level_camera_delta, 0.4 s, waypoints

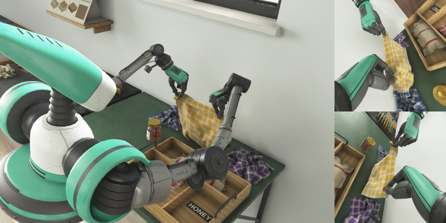R 241 640 1050, 21 97 13, -52 0 85, 0, tips 15 41 125, 17 54 126, 7 45 63, -10 43 56, -22 42 51. L 81 641 1205, 12 97 21, -86 0 51, 0, tips 16 -40 123, 17 -55 124, 7 -45 63, -10 -42 56, -22 -42 51. Base. Camera 888, 2 52 85, 100 -5 0

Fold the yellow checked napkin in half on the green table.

R501503500499500500500t502520492i504479491m500500500r500500500l500500500 L500503501500500500500t501487495i502512495m500500500r500500500l501501500 B500500500
